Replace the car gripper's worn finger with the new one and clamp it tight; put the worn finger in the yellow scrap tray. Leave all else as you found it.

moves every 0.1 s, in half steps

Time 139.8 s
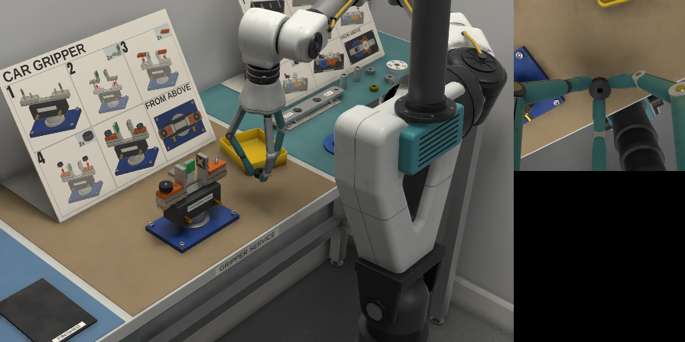C533 R506730594500600500597500477020t500484699i515509699m486508699e570646656

R497522480498496499500t500507498i491494497m510495496e488414474
R499522487e483332438
R499516502502502501500t500508498i491494497m510494496e484288411
R502514505t500509498i489493496m512493496e481320403
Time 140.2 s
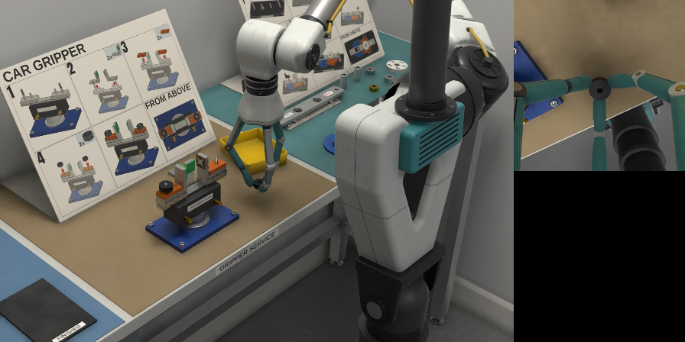C533 R505735592501600499598499478020t500484699i515509699m487508699e566625648

R504516508t500510497i487492495m513492495e476360404
R500518506t500511497i487491495m514492495e472396415
R500518504e472426427
R499518502t500507498i491494497m509495497e469446439
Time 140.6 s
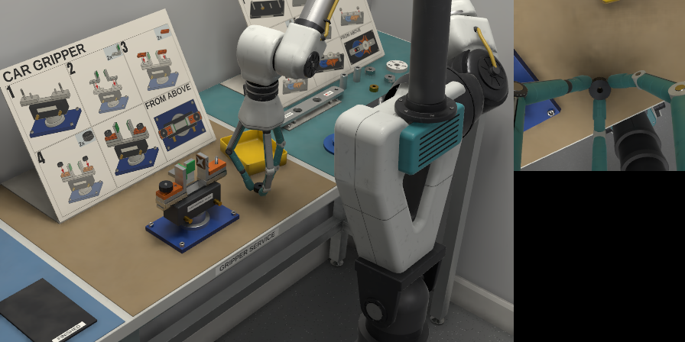C533 R505738593501600500597499477020t500484699i515508699m487508699e561604633

R501524498m509494497e459452433
R501530498e453462437
R501524498e462476454
hold
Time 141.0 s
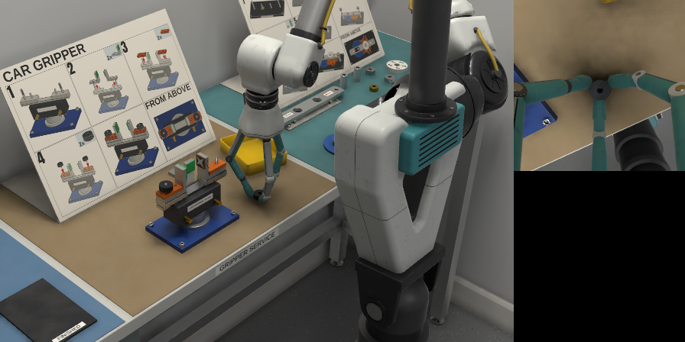C533 R506742593501600500597499477020t500484699i515509699m486508699e554598622

hold
hold
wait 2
Rt500504499i495497498m505497498
Rt500501500i499500500m501500500
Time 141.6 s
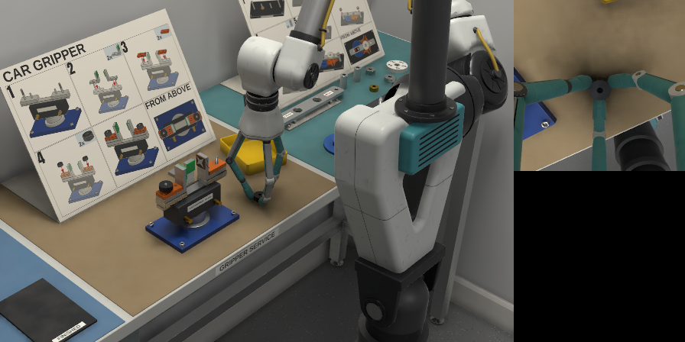C533 R506743594500600500597500477020t500484699i515509699m486508699e554597621

Rt500499500i501500500m499500500
Rt500498500i501500500m499501500
Rt500498500i502501500m498501500
Rt500497500i502501500m498501500
Rt500494500i505503500m495503500
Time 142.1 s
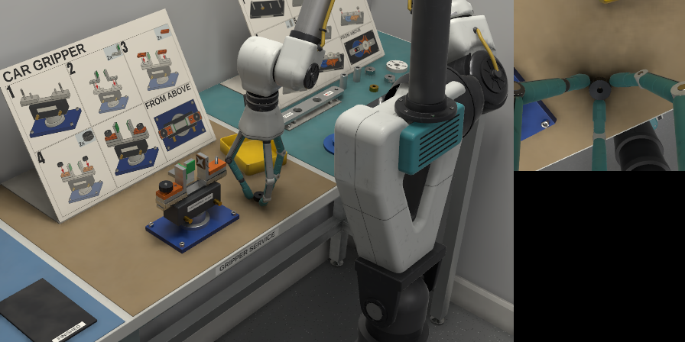C533 R506743594500600500597500477026t500481700i517510699m484509700e554597621

Ri503502500m495503500
Ri502501500
hold
R501486496
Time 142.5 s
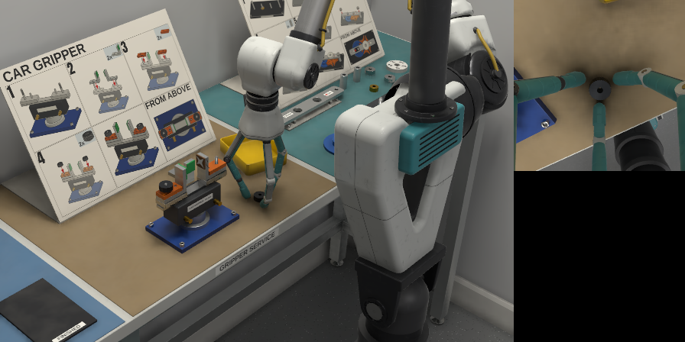C533 R506743594500600500597500477036t500476700i521512699m479512700e554597621

R500460496e542500524
R499424497e574498536
R499392497e595490531
R501374498e602492530
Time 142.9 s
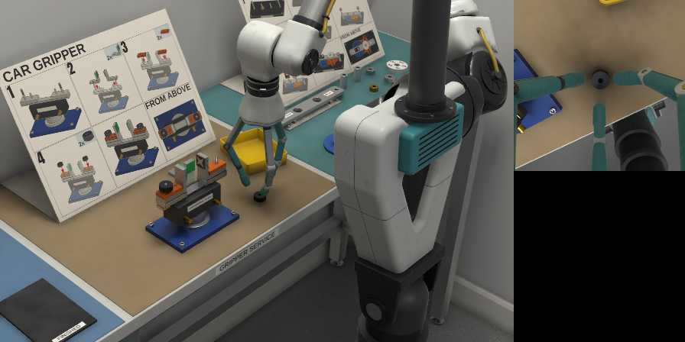C533 R505736594500600500597500477036t500476700i521512699m478512700e563596625

R498370495500500500500e593502531
R488380491e567502521
R471394485e531496503
R447414476e487490484
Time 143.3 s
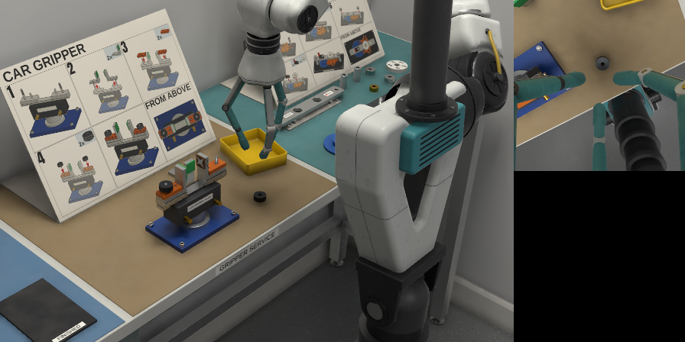C533 R504713593499600500597501477036t500476700i521512699m478512700e576595628

R422442464e447492476
R410474460e420498474
R412500461e413506476
R431526468e423512484
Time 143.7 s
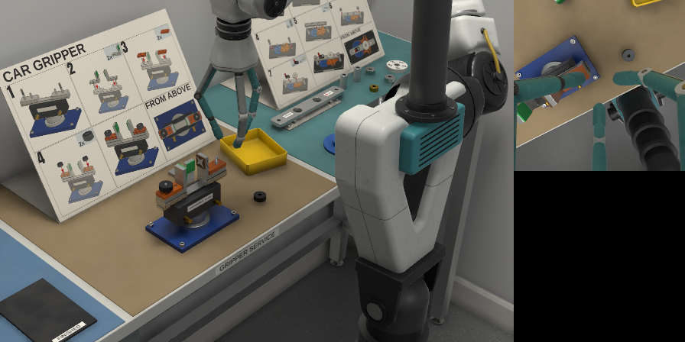C533 R490706587500600500597500477036t500475700i521512699m478512700e564594623

R456550479e439518492
R480564490e454518498
R493562495
R499546497
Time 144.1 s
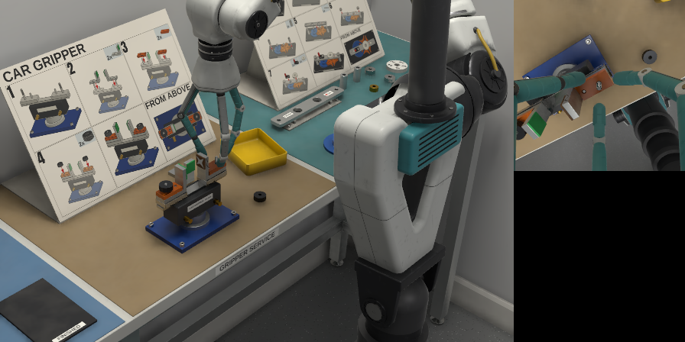C533 R485715585501600500597499477036t500476700i521512699m478512700e555596621

R501526496
hold
hold
hold
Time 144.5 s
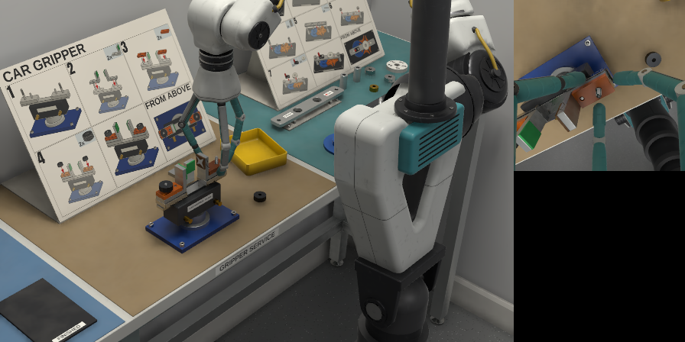C533 R485719585500600500597500477036t500476700i521512699m478512700e553597621

Rt500503500i498499500m502499500
Rt500506500i496498500m505497500
Ri496498500
Rt500506500i496498500m505497500
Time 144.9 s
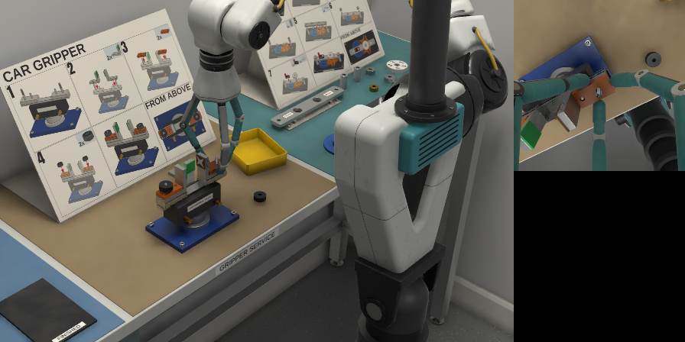C533 R485719585500600500597500477027t500481700i518510699m483510700e553597621

Rt500506500i496498500m505497500
Rt500502500i499499500m501499500
Rt500505498i494496498m506496498
hold
Ri495497498
R501498498
R503496499
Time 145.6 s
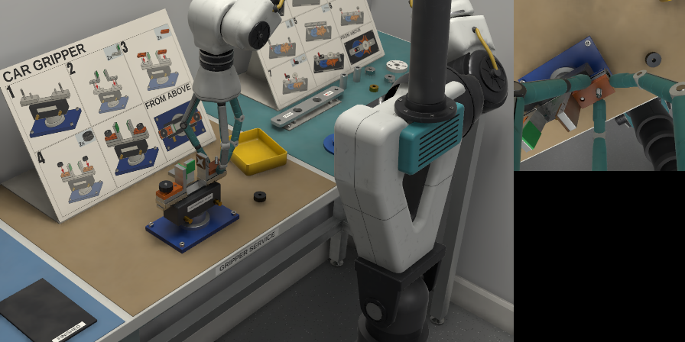C533 R485719585500600500597500477024t500482700i516510699m484509700e553597621

R503490499
R503484499
R501478498
R501476498
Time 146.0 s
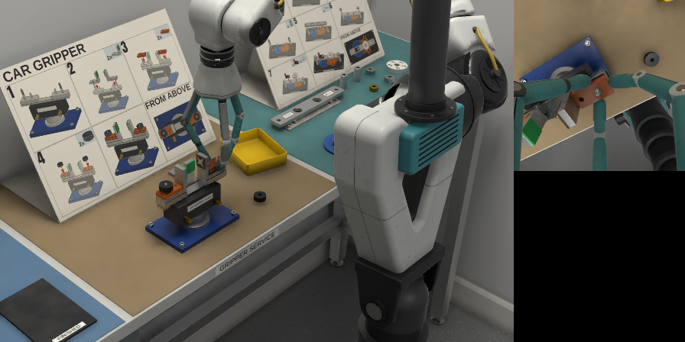C533 R485717585500600500597500477023t500482700i516509699m485509700e555597622

R501476498
R501478496e509496499
R501480496e510494497
R501482498
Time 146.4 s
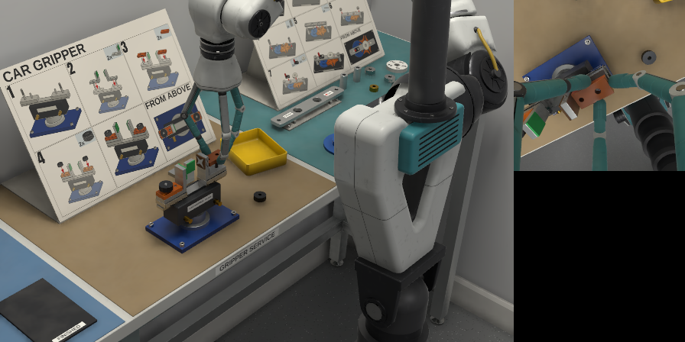C533 R485714585500600500597500477023t500482700i516509699m485510700e557596622

R501486498i497498499m505495497
hold
hold
hold
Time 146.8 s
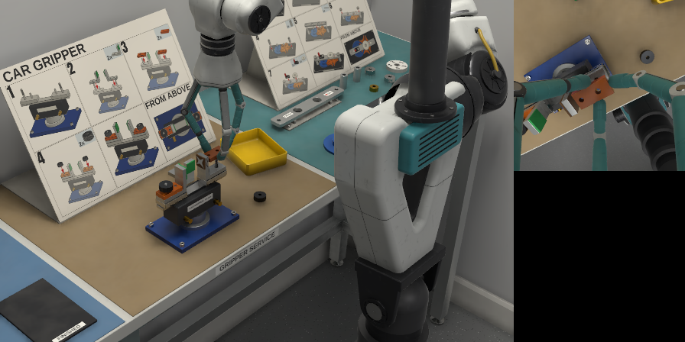C533 R485712585500600500597500477023t500482700i516509699m485509699e557596621

R501470503
R496446509m504495498e524494505
R466440517e506500502
R432456522e467512496
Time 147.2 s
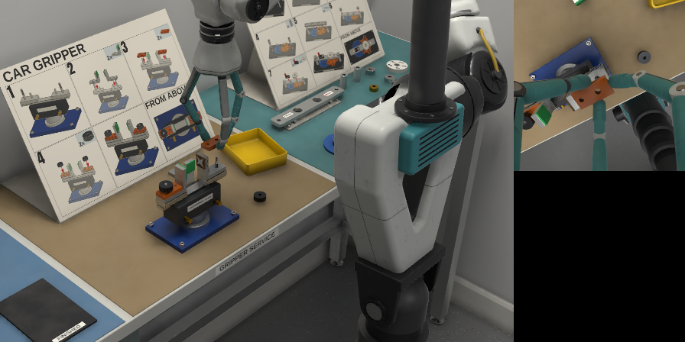C533 R484706587500600500597500477023t500482700i516509699m484509699e560595622

R397480523e433528496
R385500523e415536492
R390522521e411544492
R404544517502502501500e415548492
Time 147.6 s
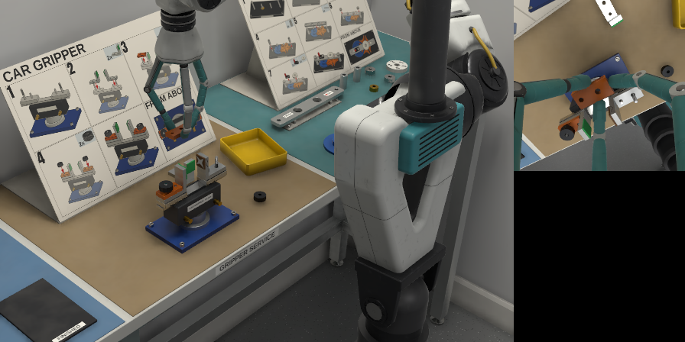C533 R469704591500600499597499477023t500482700i515509699m484509699e547600620

R429572512e428552499
R455594507e442550502
R480614501e450550507
R494626500e455550507
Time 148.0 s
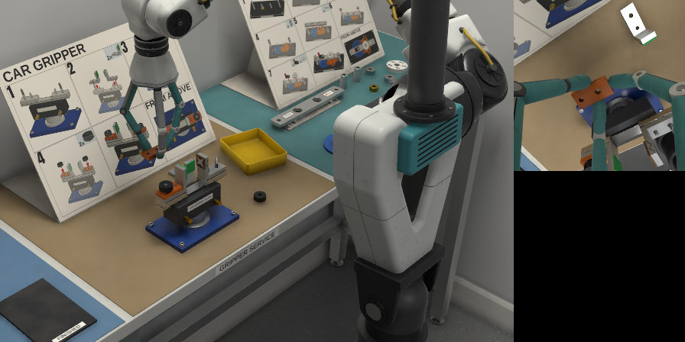C533 R457719593501600500597499476023t500482700i515509699m484509699e536608619

R499626497e459550508
R501618496e458550504
R500590496e467540503
R501564496e478530502
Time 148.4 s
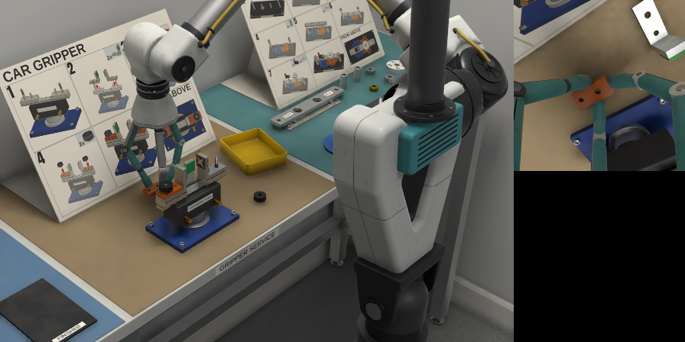C533 R456739593501600500597499476023t500482700i515509699m484509699e528616620

R501534498i497499499m504495499e487518501
hold
hold
hold
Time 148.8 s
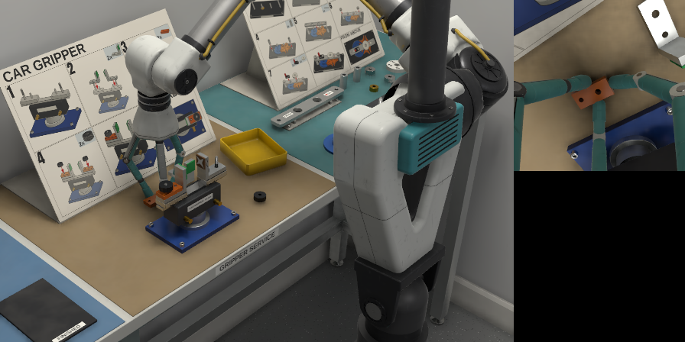C533 R456744593500600500597500476023t500483699i515510699m484509699e527618620

Rt500503499i499498500m503496499
Rt500501500i500499500m501499500
Rt500499500i501500500m499500500
Ri501501500m499501500
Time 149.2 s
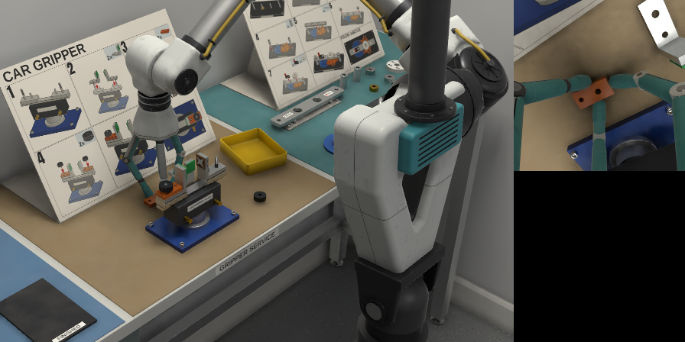C533 R456744593500600500597500476024t500482699i516510699m483509699e527618620

Rt500498500i502501500m498501500
Rt500498500m498501500
R501494496t500497500
R500472496i501501500m498501500
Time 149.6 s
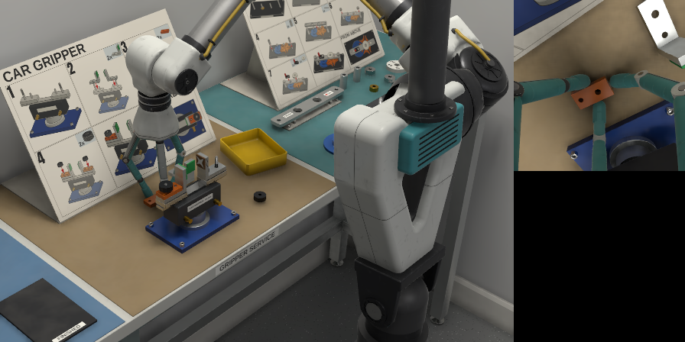C533 R457744593500600500597500476027t500481699i517511699m482510699e527618620

R500442496e520480503
R499408497t500499500m500500501e533464502
R501386498i501499500e540456500
R501376498e541454498
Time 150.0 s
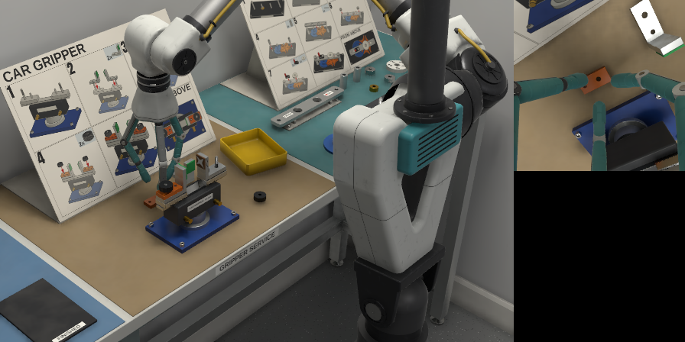C533 R456731593500600500597500476030t500479699i518511699m481511700e532613620

R504376495500504500500e540456496
R513386488500518500500e539452487
R527398478501536498500e544446480
R547422466501562498500e547436466
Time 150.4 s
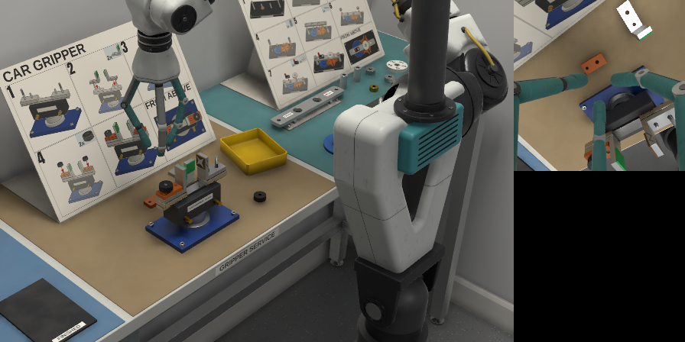C533 R458712592499600500595501467030t500478699i518510699m481511700e539604618

R564446456498582499500e550434459
R575474449498598499500e550446470
R577488448498604499500e547464488
R571500454501594498500e537480499
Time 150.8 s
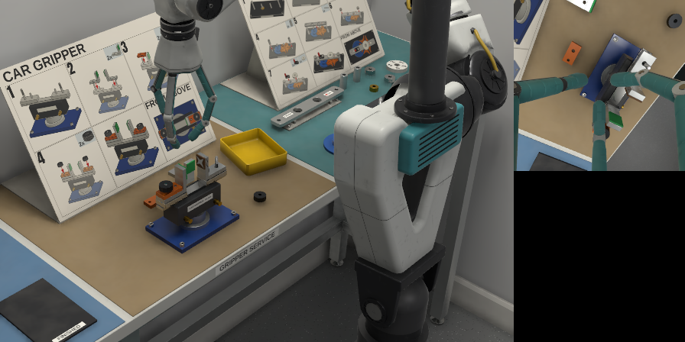C533 R468705585499600500571500430030t500478699i518510699m481511700e548593612

R558508460501580498500e528490506
R541522471501558498500e509498504
R527536478498538499500e496502499
R513542488498520499500
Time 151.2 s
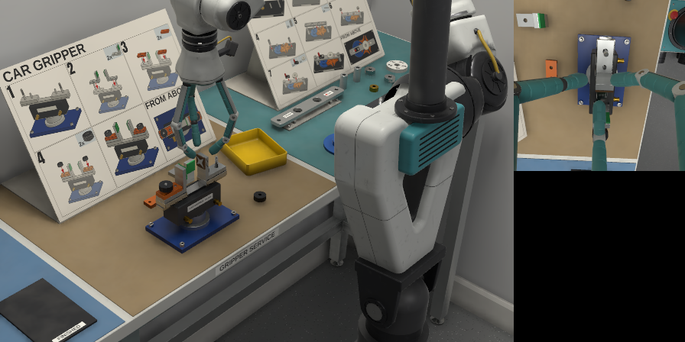C533 R478708579500600500532500405030t500478699i518510699m481511700e552592612

R507542492
R501536496
R501532496
R501522498
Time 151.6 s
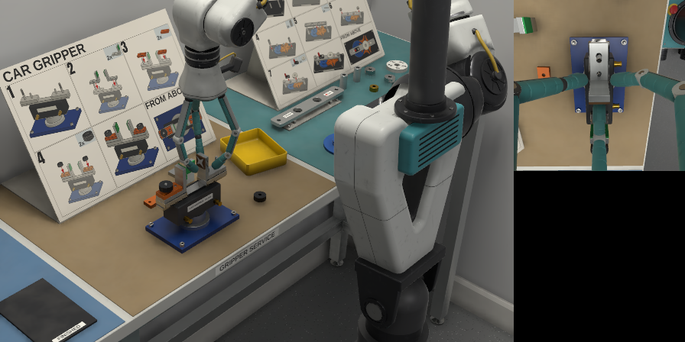C533 R479715579500600500528500404030t500478699i518510699m481511700e549593612

hold
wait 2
R500498496
hold
Rt500504501i497498501m504498500
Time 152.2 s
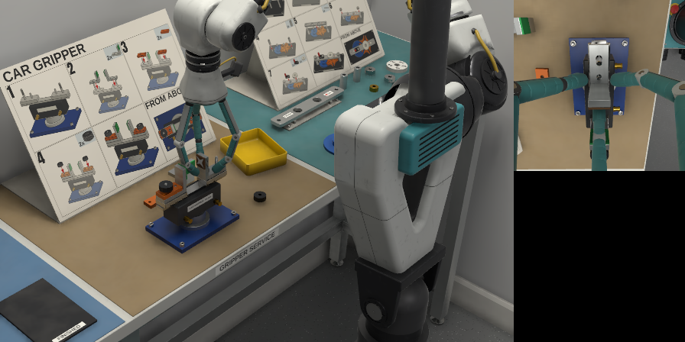C533 R479717579500600499528499404029t500478699i518510699m483510700e548593612

Rt500504501m505498500
Rt500505500i496498500m505497500
Rt500507500i495497500m505497500
Ri495497500m505497500
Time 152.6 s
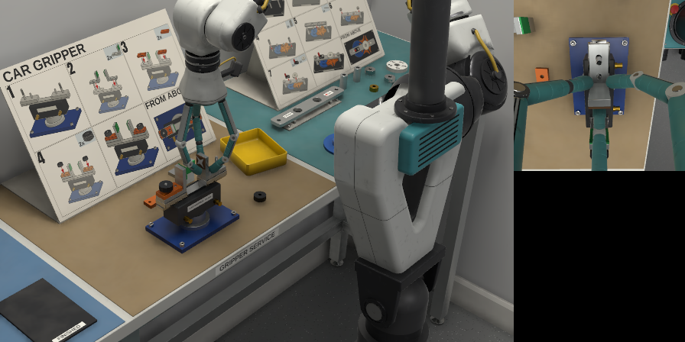C533 R479717579500600500528500404014t500486700i513507700m489506700e548593612

Rt500506500i495498500m505497500
Rt500503499i497499499m503498499
Rt500507497i493497497m508495496
Rt500510496i488494495m514492494
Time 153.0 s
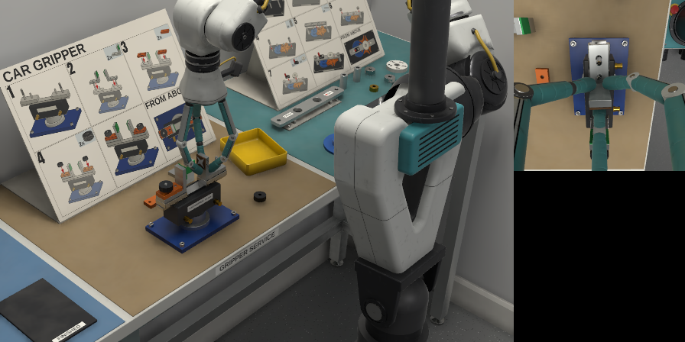C533 R479717579500600500528500404010t500489700i510505699m490506700e548593612

Rt500510496m514491493
R500494496i492499498
R500488496t500507497i496504499m511492495
R500480496t500505498i497505500m509493496e507494498
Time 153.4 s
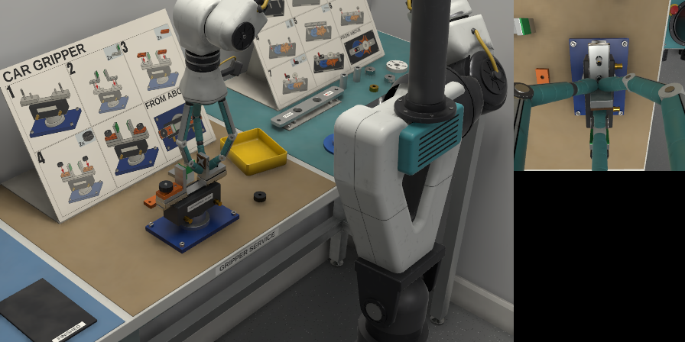C533 R479716579500600500528500404006t500491698i507502698m490506700e548593612

R500474496t500506498i495504499m510491495
R500470496t500507498i493503499m512490494
R500468496t500506498i495503499m511490495
R499468497t500504499i496505500m509491496
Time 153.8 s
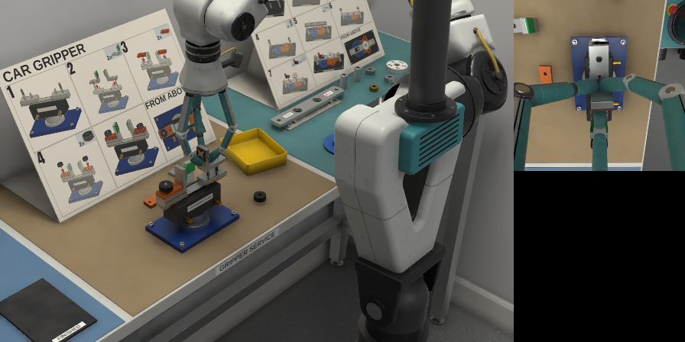C533 R479712579500600500528500404006t500492698i507502698m490506700e550592612

R499466497i497505500
R499472497
Rm511489495
Rm510490495
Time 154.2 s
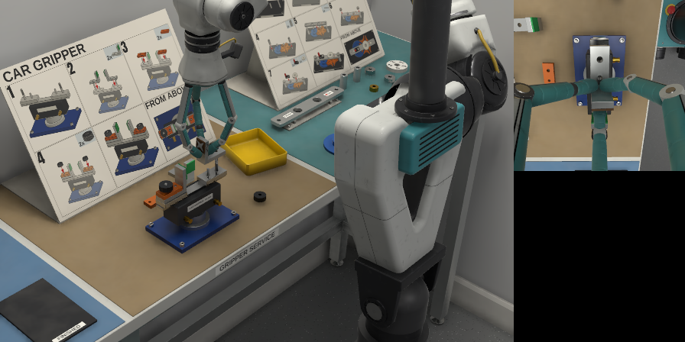C533 R479708579500600500529500404006t500491699i507503698m490506700e552591612

Ri496498498m510494496
hold
hold
R507474509500498500500t500505498i495501499m509493496e518510526
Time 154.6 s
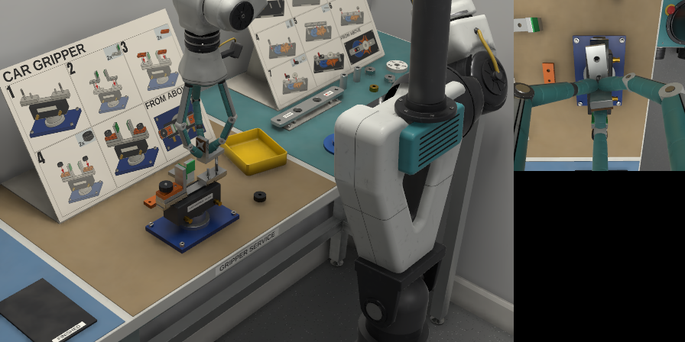C533 R479708579500600500529500404006t500491699i507501697m490507700e552591613

R515456527500494500500e538516546
R531454561500488500500e563522566
R547474592500482500500e576526571
R558490614500476500500t500504499i495502499m509491496e587532575
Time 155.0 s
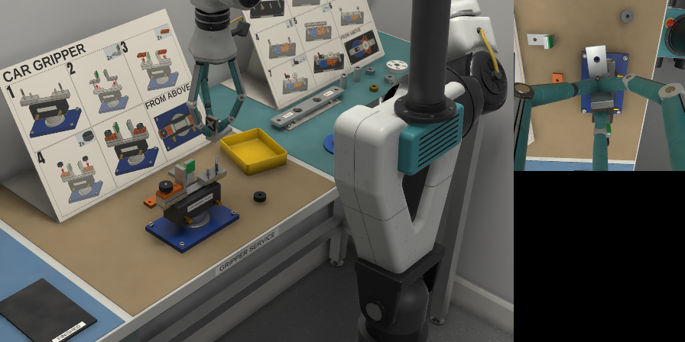C533 R484701590500600499536499407005t500492698i507502698m490507700e561594622

R563498622501474498500e594538574
R564498625503474499500e595544570
R561500621503474499500e594546563
R558506614502476501500e587546554
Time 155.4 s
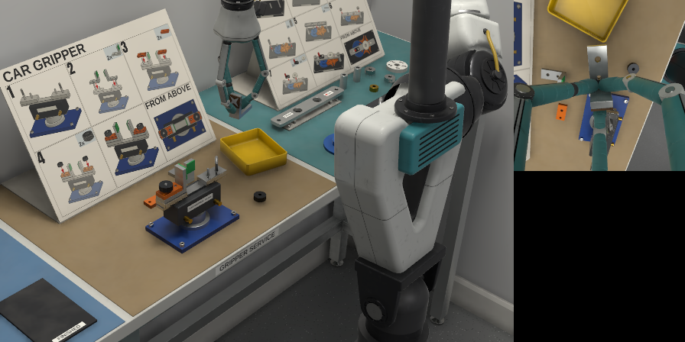C533 R493702609500600499548499412006t500492698i507502698m490506700e577601634

R553518603503478499500i495503499e574546547
R544544583503482499500e552550543
R533572561503486499500e530550539
R519598535e509562544
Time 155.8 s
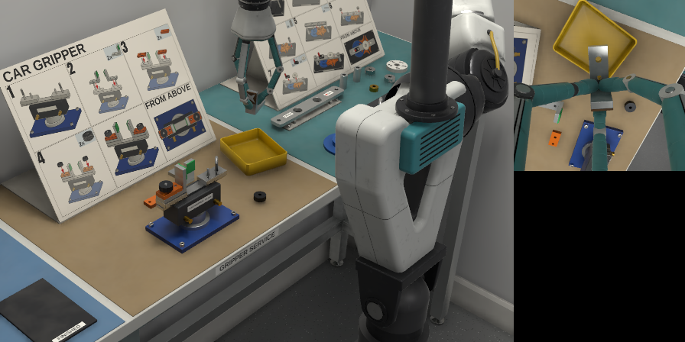C533 R501708625500600499558499418006t500492698i507502698m490506700e587609642

R509608516e493572547
R501600503500498500500
R499582497e489560534
R500550496e495544524
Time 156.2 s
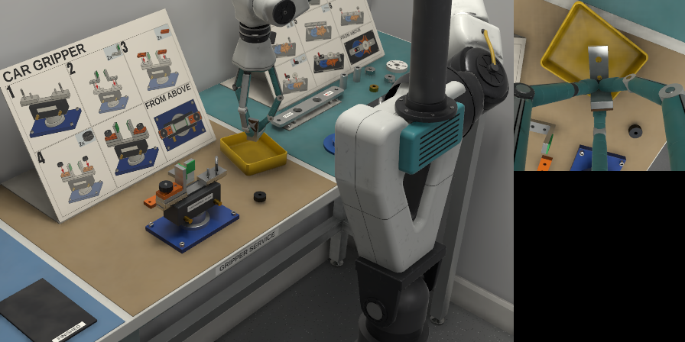C533 R502727628501600499559499420006t500492698i507502698m490506700e585619648

R501524496e501526513
hold
R501498496502500501500
hold
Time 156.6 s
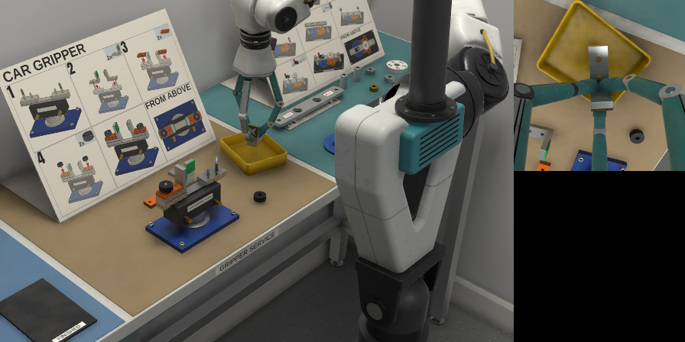C533 R502729628500600500559500420006t500492698i507502698m490506700e585622650

hold
hold
R502512490i494504499m509491496
R506528485
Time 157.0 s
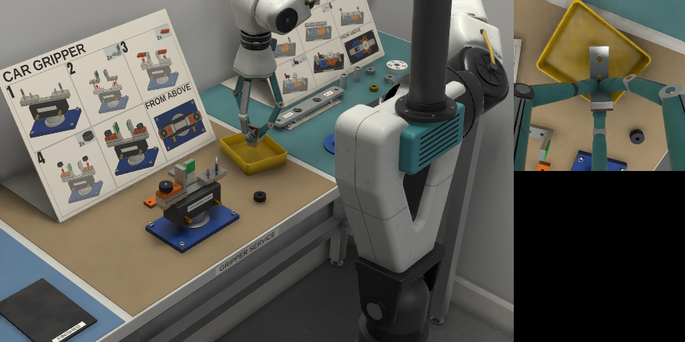C533 R503730627500600500559500420006t500492698i506503698m489506700e585622650

R506544485e496536518
R504548491i497498499m511494496e495554524
R500542496
R501530498
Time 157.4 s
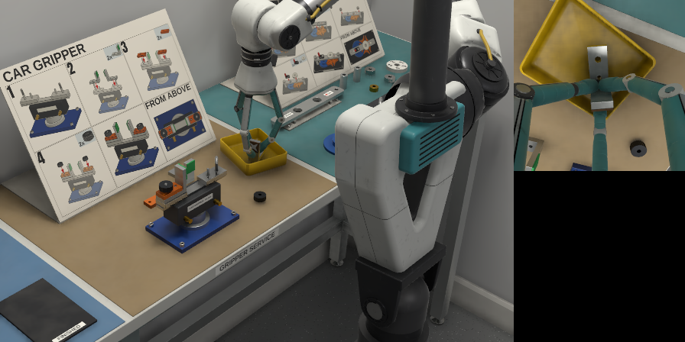C533 R503737626501600500559500420006t500492698i507502698m490507700e583629653

R501516498
hold
Ri495501498m509493496
R499498497
